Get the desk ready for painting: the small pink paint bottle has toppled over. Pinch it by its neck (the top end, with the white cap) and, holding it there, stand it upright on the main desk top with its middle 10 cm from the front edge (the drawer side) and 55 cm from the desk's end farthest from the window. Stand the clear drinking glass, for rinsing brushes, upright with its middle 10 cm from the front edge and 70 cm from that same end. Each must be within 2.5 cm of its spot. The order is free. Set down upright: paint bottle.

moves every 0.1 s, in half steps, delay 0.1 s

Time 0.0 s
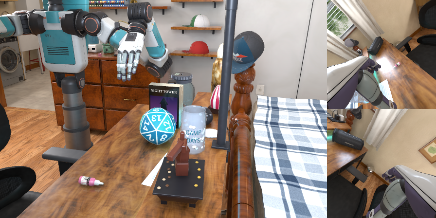C520 R350538447500600500475500403093t515490622i521603619m504605623r487605619l472601598e300525522 L468554480500600500525500597093t515510622i521397619m504395623r487394619l472398598e493561559

hold
R500496500
R501492502e508504499 Le497498503
R501484502e513506501 Le495496509
R501478502e513498501 Le494492511
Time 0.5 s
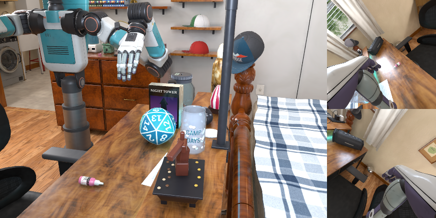C520 R350537447500600500476500403093t515490622i521603619m504605623r487605619l472601598e301525522 L468554480500600500524500597093t515510622i521397619m504395623r487394619l472398598e493561560

R498472501e512490502 L499502503e493490514
R498468501e512484503 Le492488517
R501464502e514478503 Le490486517
R501462502e514476503 Le488484518
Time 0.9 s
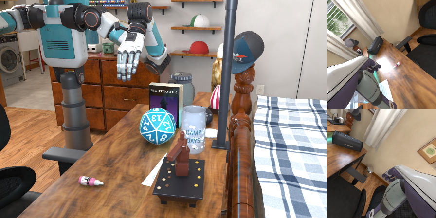C520 R350530447500600500476500403093t515490622i521603619m504605623r487605619l472601598e304523522 L468554480500600500525500597093t515510622i521397619m504395623r487394619l472398598e491559562

R500460500e514474503 Le488482518
R500462500e514474503 Le488482518
R500462500e512474503 Le488480518
R500464500e512474503 Le488480518
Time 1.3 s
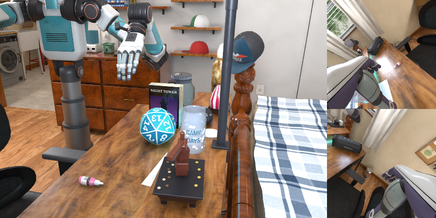C520 R350521447500600500476500403093t515490622i521603619m504605623r487605619l472601598e307517523 L468554480500600500525500597093t515510622i521397619m504395623r487394619l472398598e489555566

R498468501e512478503 Le489480516
R501472502e512484502 L500498500e492484512
R501478502e512488502 Le495488509
R500482500e512494502 Le494490507
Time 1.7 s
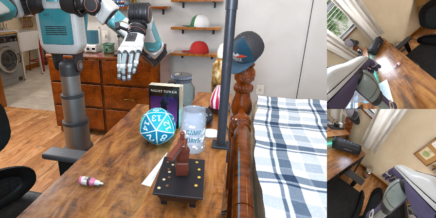C520 R350515447500600500476500403093t515490622i521603619m504605623r487605619l472601598e310512523 L468554480500600500525500597093t515510622i521397619m504395623r487394619l472398598e487551570

Re512500502
hold
hold
hold
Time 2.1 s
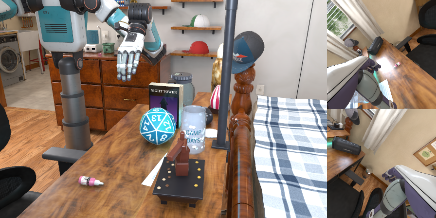C520 R350513447500600500476500403093t515490622i521603619m504605623r487605619l472601598e312511524 L468554480500600500525500597093t515510622i521397619m504395623r487394619l472398598e486549571

hold
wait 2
Li499500500m500510501r500504501
Li497500500m500532497r500527503l501512505
Li495500500m501556480r501555491l504538505
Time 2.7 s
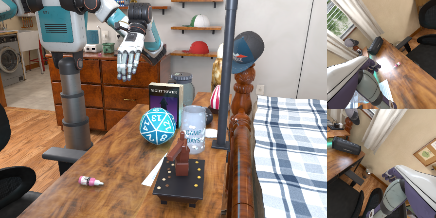C520 R350513447500600500476500403093t515490622i521603619m504605623r487605619l472601598e312511524 L468554480500600500525500597093t515510622i521397619m504401624r487398620l472399599e486549571

Lm502551469r503561468l508559489
Lm502532473r504544457l508552470
Li499500500r502519472
Lm501505492r501506486l503509484
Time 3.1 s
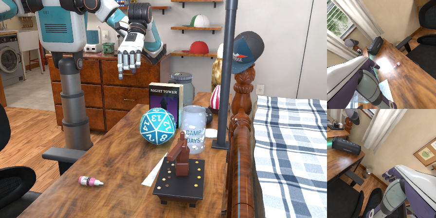C520 R350513447500600500476500403093t515490622i521603619m504605623r487605619l472601598e312511524 L468554480500600500525500597067t515510622i516397619m506459594r491466587l479462584e486549571

Lm500503494r500501495
L498506495t500497500i500502501r500501496l502502495
L492524482t500494500i499505502
L485542465501500502500t500491500i499508502
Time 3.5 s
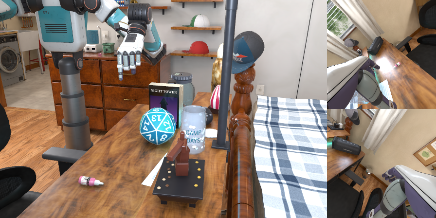C520 R350513447500600500476500403093t515490622i521603619m504605623r487605619l472601598e312511524 L468555479500600500525500597063t515508622i516398619m506463588r491469579l481468573e486549571

L481560452500500504500t500490500i500510503r500500499l501500499
L479570442500500504500t500489500i500510502
L476574441t500489500i500508502
L476574441499500503500t500490500i500508501
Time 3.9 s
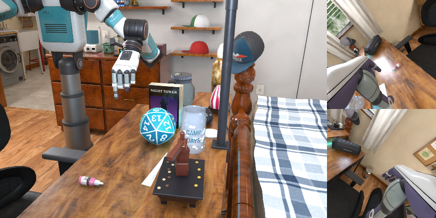C520 R350513447500600500476500403093t515490622i521603619m504605623r487605619l472601598e312511524 L464569468498600501525499597044t515496622i515410622m506463587r491469578l481468571e483552566

L476574441500498504500t500492500i500509501
L476572441500498504500t500494500i500510501
L476572441499500503500t500495500
L476574441499500503500t500495500i500503500
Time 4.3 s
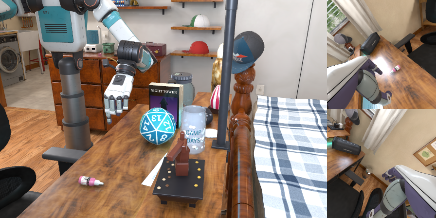C520 R350513447500600500476500403093t515490622i521603619m504605623r487605619l472601598e312511524 L458586454495600502524499597029t515486622i515421623m506464587r491469578l481468571e476555557

L476574441499500503500t500495500i500504500
L475574439499500503500t500501500i500495500
L475574439500500504500t501493498i501507500m500501497r500501498l501500498
L477570442t500502500i500504500m500500499r501500500l501500500
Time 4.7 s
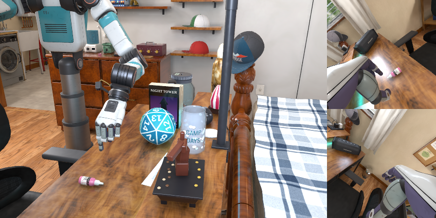C520 R350513447500600500476500403093t515490622i521603619m504605623r487605619l472601598e312511524 L453602441493600503524499597024t515482622i516422623m506464587r491469578l481468571e466557545

L480560450499498503500t500499500r500500501
L484548459t499499501m500500501r500500501
L486538469498500501500i499500500
L491526480498500501500t500498500
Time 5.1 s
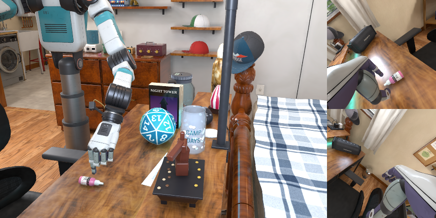C520 R350513447500600500476500403093t515490622i521603619m504605623r487605619l472601598e312511524 L449615430491600503524499597019t515479622i516427623m506464586r491469578l482468571e455555533

L496512491
L499502498
hold
hold
L500514500t500497500i500508499
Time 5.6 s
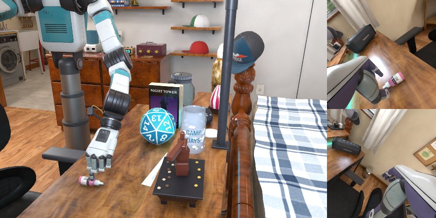C520 R350513447500600500476500403093t515490622i521603619m504605623r487605619l472601598e312511524 L448618428490599502524500597018t515478622i515427623m506464587r491469578l482468571e452553529

L501528497t500495500i501510499
L499532498
L499528498500502500500t500495500i500502500
L500522500t500496500
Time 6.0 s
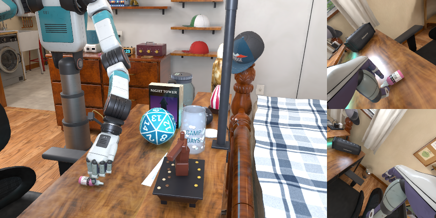C520 R350513447500600500476500403093t515490622i521603619m504605623r487605619l472601598e312511524 L448623428490599503524500597009t515474622i516436622m506464587r491469578l482468571e450552526

L500516500t500495500i500501500
Lt500495500i501503500
Lt500495500i501505499
Lt500495500i501505499
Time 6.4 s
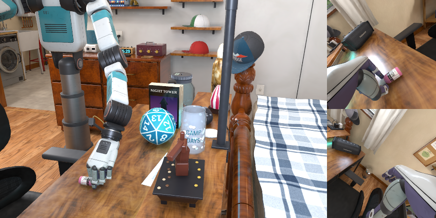C520 R350513447500600500476500403093t515490622i521603619m504605623r487605619l472601598e312511524 L448627428490599502525500597003t515469622i516437622m506464587r491469578l482468571e448550524

Lt500495500
Lt500500499i499497501r500500499
Lt501495497i500502499m500501498r500500497l501500498
Lt501491496i501509498m500502496r500501496l502501496
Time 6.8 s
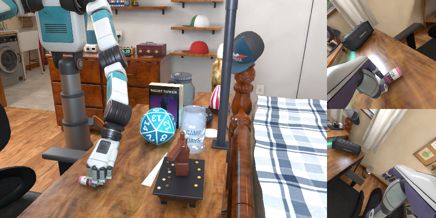C520 R350513447500600500476500403093t515490622i521603619m504605623r487605619l472601598e312511524 L448627428490599502525500597000t515465622i516439622m506464587r491469578l482468571e448550524

Lt501490496i502511498m501502496r500501496
Lm501502496r500501496l502500496
Lt501487496i502513496m500502496r500501496l502500496
Lt501485495m500501496r500501496l501501496
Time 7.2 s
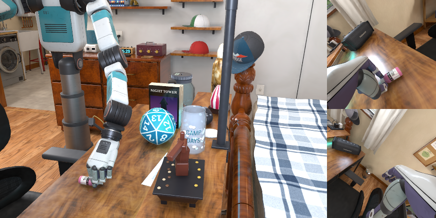C520 R350513447500600500476500403093t515490622i521603619m504605623r487605619l472601598e312511524 L448627428490599503525500597000t516464621i517441622m507466582r492470574l483469566e448550524

Li501513496m500501496r500501496l501501496
Li502514496m500501496r500501496l501501496
Lm500501496r500501496
Lm500501496r500501496l500499498
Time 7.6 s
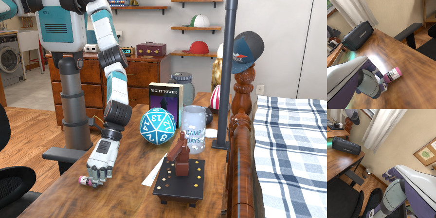C520 R350513447500600500476500403093t515490622i521603619m504605623r487605619l472601598e312511524 L448627428490599503525500597000t515462621i516440622m507468577r492471570l484470561e448550524

L502492504498500496500
L501484508496500491500t502485494m500500497r500500496l500499499
L499474513495500483500
L496462517492500477500
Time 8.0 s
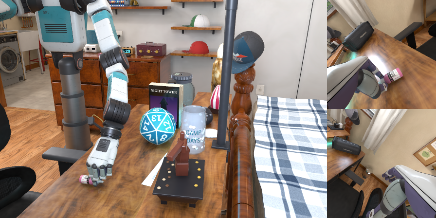C520 R350513447500600500476500403093t515490622i521603619m504605623r487605619l472601598e312511524 L449625428494600501525500597000t515463621i516442622m507468573r492472566l483469558e450553527

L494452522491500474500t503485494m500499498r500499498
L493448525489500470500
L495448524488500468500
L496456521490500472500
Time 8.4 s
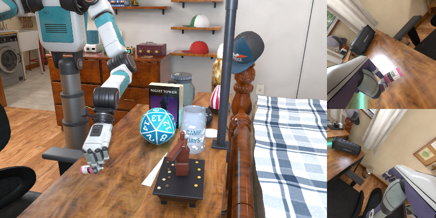C520 R350513447500600500476500403093t515490622i521603619m504605623r487605619l472601598e312511524 L449615433514599494525502597000t515463622i516442622m507468571r492471565l483469557e455560539

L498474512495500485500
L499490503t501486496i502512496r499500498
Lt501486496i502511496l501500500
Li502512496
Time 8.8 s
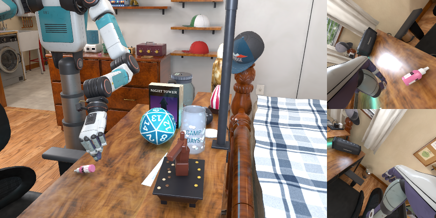C520 R350513447500600500476500403093t515490622i521603619m504605623r487605619l472601598e312511524 L449609435527596490525503597000t516458620i517448620m507467570r492471565l483469557e457561544

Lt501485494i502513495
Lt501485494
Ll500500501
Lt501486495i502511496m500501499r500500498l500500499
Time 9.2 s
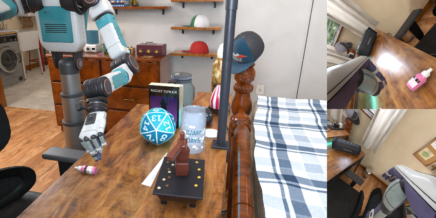C520 R350513447500600500476500403093t515490622i521603619m504605623r487605619l472601598e312511524 L448609435527596490525503597000t515457621i517448620m507467570r492471564l483469557e457561543

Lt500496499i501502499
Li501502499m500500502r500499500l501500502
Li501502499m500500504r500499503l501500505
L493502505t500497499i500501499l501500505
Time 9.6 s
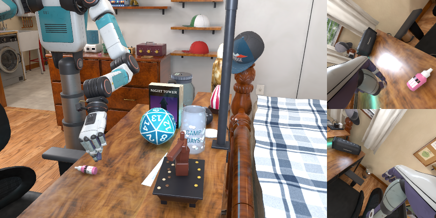C520 R350513447500600500476500403093t515490622i521603619m504605623r487605619l472601598e312511524 L448609435527596490525503597000t515457622i518446621m507467571r492471564l483469557e457561543

L479510516501500497500t500506500i499495501m500499503r499499504l500500505
L462518528500500496500t499517500i498485502m500498511r499499506l500499509
L448524536500502496500t499521500i498482502m500499507l500499507
L442528538502502495500m500497509r500499503
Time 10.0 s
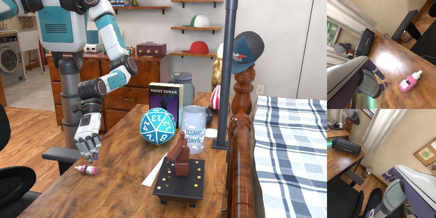C520 R350513447500600500476500403093t515490622i521603619m504605623r487605619l472601598e312511524 L443612439529595490526502597001t515467622i516436622m507466579r491470572l482469564e455564546

L448526536502500495500t500508500m500499503r500499503
L455520531500500496500m500499503r500499503l500499502
L464514522500502496500m500499502l500499502
L477512517m500499503r500500502l500499502
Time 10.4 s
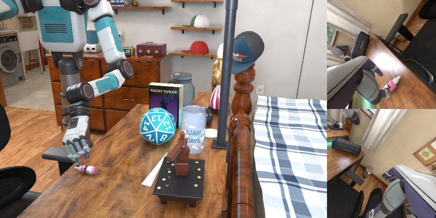C520 R350513447500600500476500403093t515490622i521603619m504605623r487605619l472601598e312511524 L431617447532594491526501596019t515479622i515426623m507464584r491469576l482468567e450568551

Ll500499502
hold
L500498500l500500502
Lt501499500
L500504500t501498500
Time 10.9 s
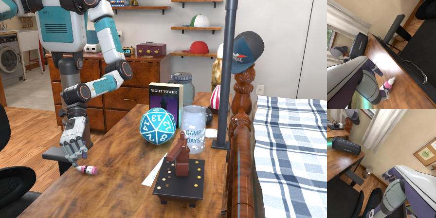C520 R350513447500600500476500403093t515490622i521603619m504605623r487605619l472601598e312511524 L429619448533594491527500596019t515479622i515426623m507464587r491469578l482468570e448569553

L500518500t500495500i499502500
L500528500i500502500
L500530500t500496500i500502500
L500526500t500496500i500502500
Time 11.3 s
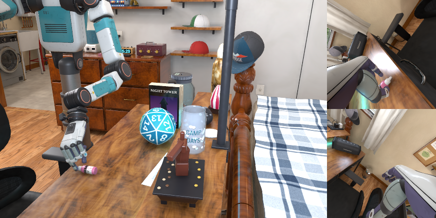C520 R350513447500600500476500403093t515490622i521603619m504605623r487605619l472601598e312511524 L429623448533594491527500596014t515475622i515428623m507464587r491469578l482468570e447570553

L498518501
L498512501t500497500i500502500
Lt500497500i500502500
L501504502t500496500
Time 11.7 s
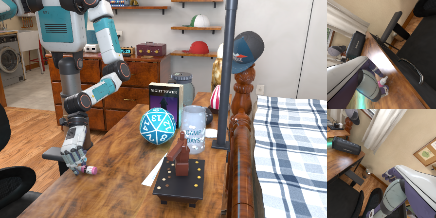C520 R350513447500600500476500403093t515490622i521603619m504605623r487605619l472601598e312511524 L429627448533594491527500596010t514472622i515430623m507464587r491469578l482468570e446570553

Li500502500
Lt501496500i500503500
Lt501496500
Lt501495500i500504500
Lt501495500i500505500
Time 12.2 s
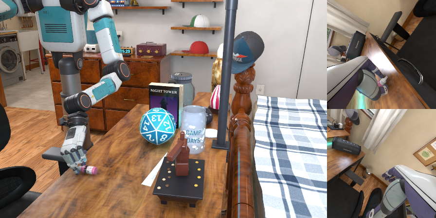C520 R350513447500600500476500403093t515490622i521603619m504605623r487605619l472601598e312511524 L429627448533594491527500596006t514469622i515433623m507464587r491469578l482468570e446570553

Lt502495500i501505500
Lt502495499i501505499
Lt502494499i501505499
hold
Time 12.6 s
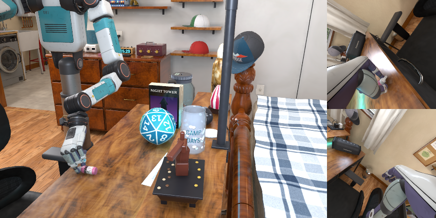C520 R350513447500600500476500403093t515490622i521603619m504605623r487605619l472601598e312511524 L429627448533594491527500596000t513466622i516439622m507464587r491469578l482468570e446570553

Lt502498499i499498501
Lt502493497i500503500m500501498r500501497l501500499
Lt503488495i501510498m500502496r500501496l501501496
L501500502501500502500t503487495i502512497m500502496r500501496l502501496
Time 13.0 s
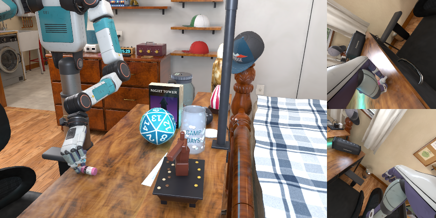C520 R350513447500600500476500403093t515490622i521603619m504605623r487605619l472601598e312511524 L429627448533594491527500596000t513464622i516439622m507464586r492469578l482468570e446570553

L504492505502500505500t503484495i502514496m500502496r500501496l502501496
L508482508503500512500t502488497i501509498m500502496r500501496l501501496
L510468509505498517500t502491498i501503499m500502496r500501496l501501496
L515458513509498525500m500501496r500501496l501500497
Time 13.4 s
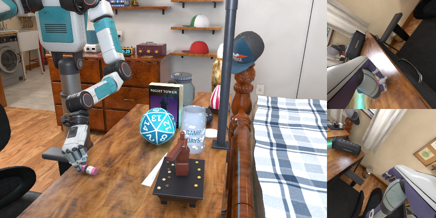C520 R350513447500600500476500403093t515490622i521603619m504605623r487605619l472601598e312511523 L430625449528596492527500596000t514464622i516442621m507466581r492470574l484469564e448570553

L516450517511500530500m500501496r500501496l500500498
L518446516512500532500t502490496i501507498m500501496r500501496l500500498
L516448517509500531500t502489496i501509498m500501496r500501496l500500498
L513458514509500525500t502491497i501508498m500501496r500500496l501499498
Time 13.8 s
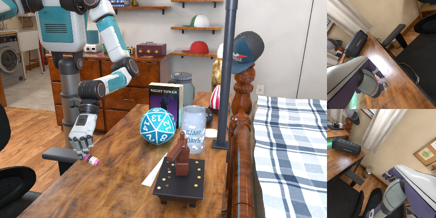C520 R350513447500600500476500403093t515490622i521603619m504605623r487605619l472601598e312511524 L432615452508600500526498596000t514463622i517440622m507467577r492471569l483470560e456567554

L506478508506502513500t501493498i500507499m500500496
Li500505499
L500500500m500499499r500499498l500500501
Lm500499501l500500502
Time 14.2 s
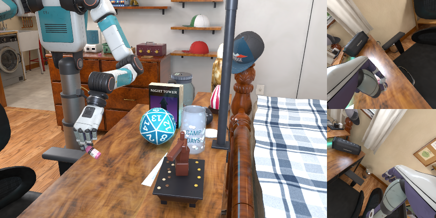C520 R350513447500600500476500403093t515490622i521603619m504605623r487605619l472601598e312511524 L434610454496600504527498596000t514463622i516441622m507468572r492471567l484469558e460565555

L502498504499496503500
L507498510496486511500
L512500517492480517500
L513500520491476519500
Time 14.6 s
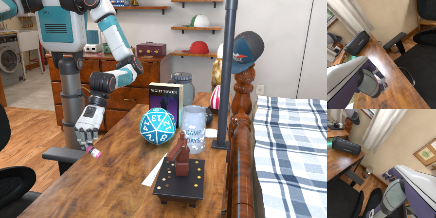C520 R350513447500600500476500403093t515490622i521603619m504605623r487605619l472601598e312511524 L434609455492600502523500597000t514463622i516441622m507467573r492471566l483469559e460566557

L514500522492472521500
L514500522492472521500
L516500521492472521500
L517500523492472521500
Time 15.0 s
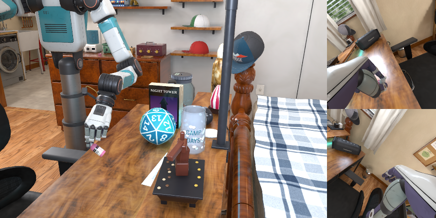C520 R350513447500600500476500403093t515490622i521603619m504605623r487605619l472601598e312511524 L437609459477597492502508600000t514463622i516441622m507467573r492471566l483469559e458570568

L515500524491474519500
L514500522491474519500
L514500522492472521500
L512500523492472521500
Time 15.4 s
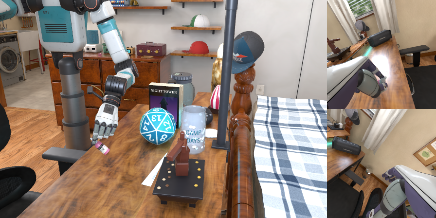C520 R350513447500600500476500403093t515490622i521603619m504605623r487605619l472601598e312511524 L440609464465592480480514597000t514463622i516441622m507467573r492471566l483469559e452573579

L512502523492474521500
L515502524492474521500e475506542
L514500522492472521500e485502541
L512500523491472519500e484500539
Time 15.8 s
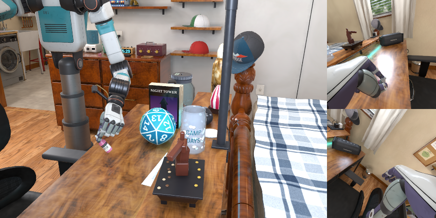C520 R350513447500600500476500403093t515490622i521603619m504605623r487605619l472601598e312511524 L443609468456583466458514589000t514463622i516441622m507467573r492471566l483469559e445576588

L512500523489472520500e479500537
L512502523490472522500e474500535
L512502523492474521500e472500532
L512502523492474521500e469500529
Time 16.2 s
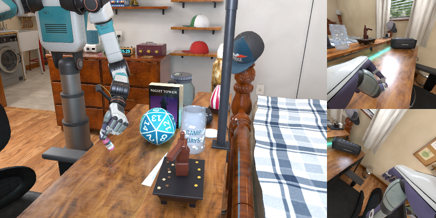C520 R350513447500600500476500403093t515490622i521603619m504605623r487605619l472601598e312511524 L445609473453572450437512577000t514463622i516441622m507467573r492471566l483469559e441576597

L511500521492472521500e459502527
L510500524492472521500e451502523
L510502524492472521500e451502522
L510502522492472521500e452500519
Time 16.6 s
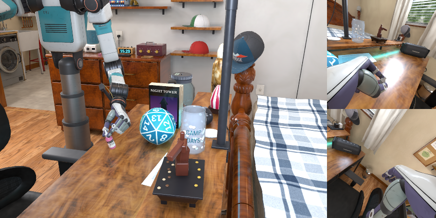C520 R350513447500600500476500403093t515490622i521603619m504605623r487605619l472601598e312511524 L448609477454561436421504561000t514463622i516441622m507467573r492471566l483469559e432576603

L509502520491474519500e456498515
L508506518492478517500e464498512
L506516515495484513500e475498507
L504530509497490508500e495500502
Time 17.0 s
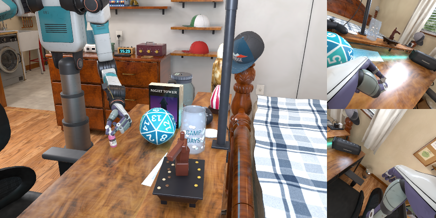C520 R350513447500600500476500403093t515490622i521603619m504605623r487605619l472601598e312511524 L450610481459550424411495545000t514463622i516441622m507467573r492471566l483469559e423576606

L503532503497494503500e509500500
L501524502
L500512500
Lt501491497i501506499m500500501
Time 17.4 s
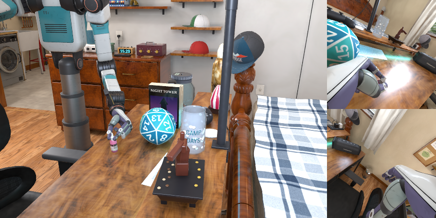C520 R350513447500600500476500403093t515490622i521603619m504605623r487605619l472601598e312511524 L451615482461546420409493540000t514463622i516441622m507467573r492471566l483469559e423576607

Lt500489496i501507498m500501500
Lt500488495i501509498m500501498r499500497l501500500
Lt501487495i502511497l501500499
L499504503t500492497i501507498m500500499r500500498
